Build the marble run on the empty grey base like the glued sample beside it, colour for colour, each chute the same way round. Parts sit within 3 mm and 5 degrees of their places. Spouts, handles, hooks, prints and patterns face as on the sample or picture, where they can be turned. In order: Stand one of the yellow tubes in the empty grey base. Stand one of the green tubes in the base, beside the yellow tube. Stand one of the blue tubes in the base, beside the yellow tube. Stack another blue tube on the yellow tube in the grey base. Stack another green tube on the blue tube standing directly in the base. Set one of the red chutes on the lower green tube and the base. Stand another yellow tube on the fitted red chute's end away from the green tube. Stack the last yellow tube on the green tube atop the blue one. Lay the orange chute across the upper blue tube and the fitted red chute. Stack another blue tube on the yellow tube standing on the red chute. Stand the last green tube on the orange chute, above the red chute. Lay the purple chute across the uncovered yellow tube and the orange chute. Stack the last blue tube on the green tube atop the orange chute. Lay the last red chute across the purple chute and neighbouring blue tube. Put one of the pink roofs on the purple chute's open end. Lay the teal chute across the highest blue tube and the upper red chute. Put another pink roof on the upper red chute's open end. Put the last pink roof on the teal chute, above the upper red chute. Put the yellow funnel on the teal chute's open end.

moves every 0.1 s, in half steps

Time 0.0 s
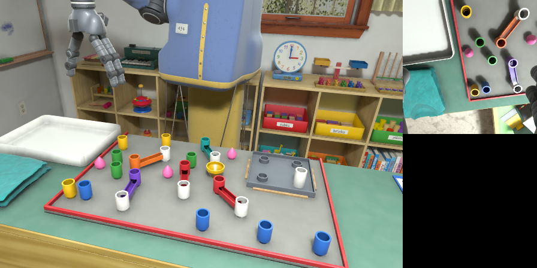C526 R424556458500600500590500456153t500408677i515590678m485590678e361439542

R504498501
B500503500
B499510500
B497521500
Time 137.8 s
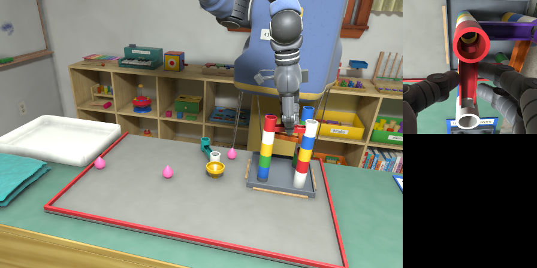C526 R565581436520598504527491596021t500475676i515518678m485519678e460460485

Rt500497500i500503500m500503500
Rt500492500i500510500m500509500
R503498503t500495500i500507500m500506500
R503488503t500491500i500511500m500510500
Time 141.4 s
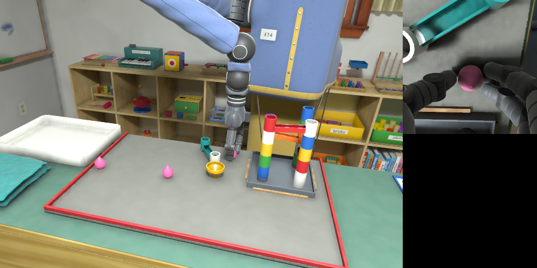C526 R532626473500600500528500596034t500471677i515527678m485526678e442484490

Rt500505500i500495500m500494500
Rt500505500i500494500m500494500
Rt500502499i500498499m500498499
R502488501t500512496i500491497m500491497
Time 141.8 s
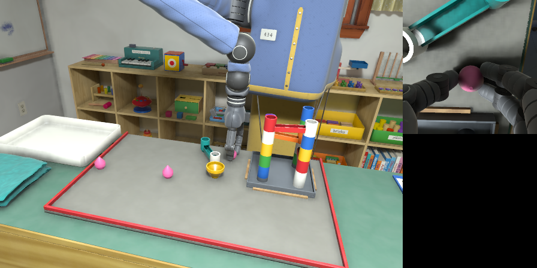C526 R532626473500600500528500596026t500474677i515522679m485522679e442484490

R502472501t500521491i500484494m500484493
R504448501t500527488i500480492m500479491
R506426500t500525489e497440527
R509408499i500480492m500479492e500426532
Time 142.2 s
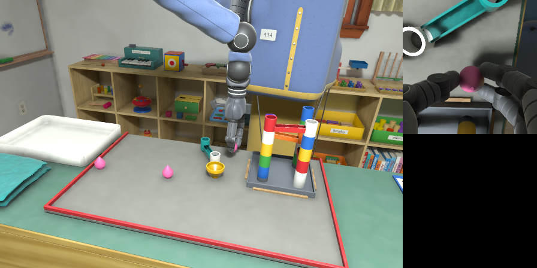C526 R532617473500600500528500596022t500477676i515521678m485521678e442476493

R513400498502500501500e501424534
R517398495e505426534
R523398493e512428532
R535402491502500501500e519432524
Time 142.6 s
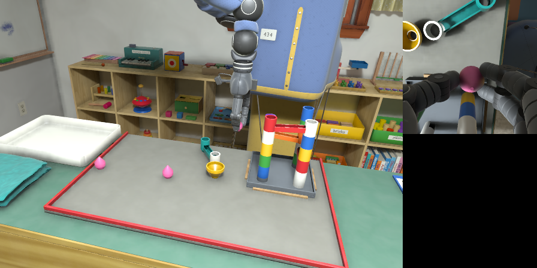C526 R535595472500600500528500596022t500477676i515521678m485521678e444459500

R546408489e530438512
R559416482503500499500e540444501
R570426480504500499500
R577442478
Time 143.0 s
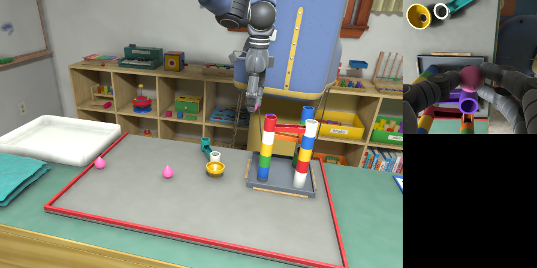C526 R546578469500600502528499596022t500477676i515521678m485521678e454446500

R582456478
R565482484
R535510491e526506475
R511520498
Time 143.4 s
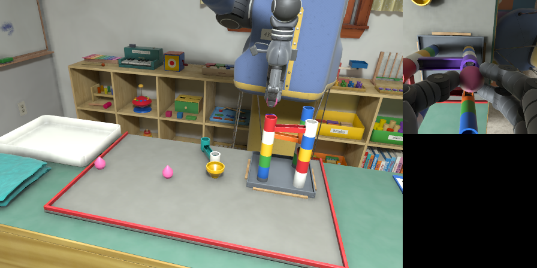C526 R559574465500600502528498596022t500477676i515521678m485521678e465443493

R504510501
hold
hold
hold
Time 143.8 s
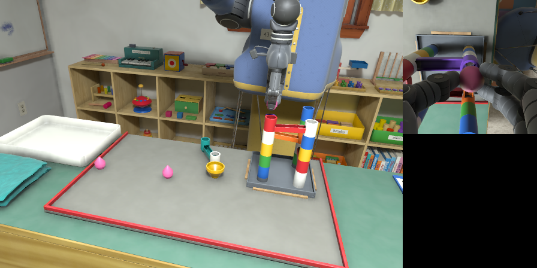C526 R559575465500600502528498596022t500477676i515521678m485521678e465444492

hold
R503506499
R504514499
R504520501497500501500
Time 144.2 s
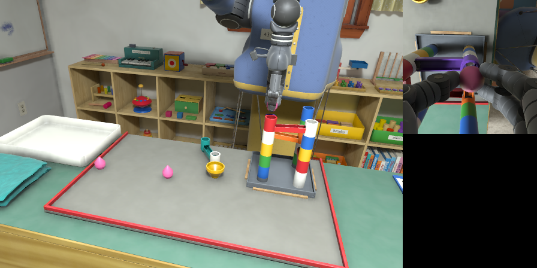C526 R559577465500600502528498596022t500477676i515521678m485521678e465445491

R504520501
R504516501
R502514501
R502516501
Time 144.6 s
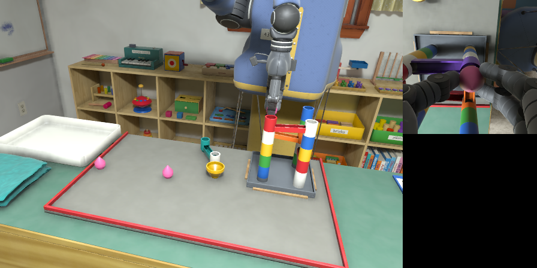C526 R559581465500600501528499596022t500477676i515521678m485521678e465448489

R504518501
R504518501
R502518501
hold
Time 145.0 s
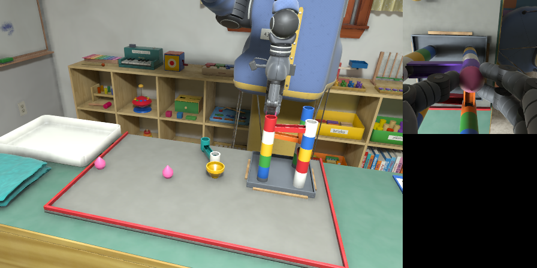C526 R559584465500600501528499596022t500477676i515521678m485521678e466450487

R502510501
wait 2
R502504501t500513496i500490497m500489497
R504498501t500499500i500499500m500499500
R504498501t500498500i500501500m500501500
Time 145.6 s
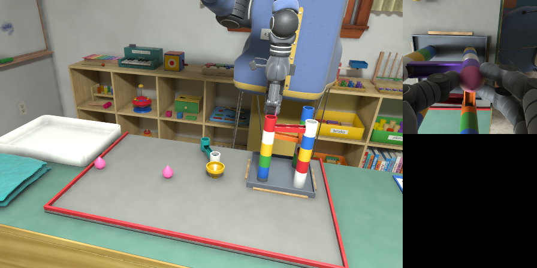C526 R559584465500600501528499596024t500476676i515522678m485522678e465450487

Rt500498500i500502500m500502500
R502498501t500497500i500504500m500504500
Rt500492500i500509500m500510500
Ri500507500
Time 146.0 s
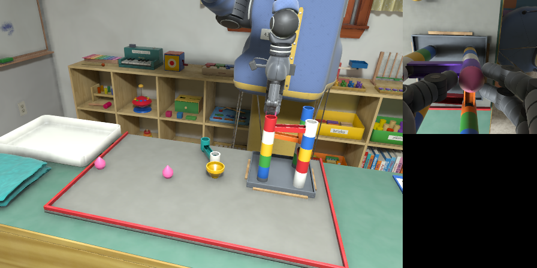C526 R559584465500600501528499596033t500471676i515526678m485526678e465450487

R504486501t500497500i500504500m500505500e497490509
R504468501e496478518
R490446503500504500500m500499500e481468536
R473434505500510500500e464464553
